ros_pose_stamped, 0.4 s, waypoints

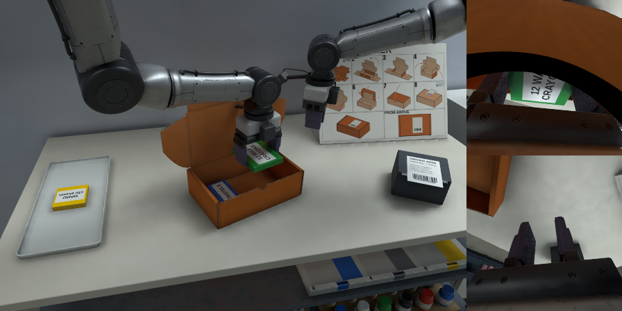R 231 -276 162, 0 0 -100, 68 -73 0, 30. L 221 -108 112, 0 0 -100, 13 -99 0, 84. Base. Camera -447 237 587, 77 -33 -54, -39 -92 -1
right_pose: {position: {x: 0.2312, y: -0.2758, z: 0.1623}, orientation: {x: -0.930, y: -0.368, z: 0.000, w: 0.001}}
right_gripper: {position: 0.0302}
left_pose: {position: {x: 0.2206, y: -0.1082, z: 0.1120}, orientation: {x: 0.998, y: 0.065, z: -0.001, w: 0.000}}
left_gripper: {position: 0.0844}
base: {forward: 0.0000, left: 0.0000, turn_left: 0.000}

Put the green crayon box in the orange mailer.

right_pose: {position: {x: 0.2312, y: -0.2761, z: 0.1622}, orientation: {x: -0.930, y: -0.367, z: 0.000, w: 0.000}}
left_pose: {position: {x: 0.2206, y: -0.1089, z: 0.0383}, orientation: {x: 0.998, y: 0.065, z: -0.001, w: 0.000}}
left_gripper: {position: 0.0744}
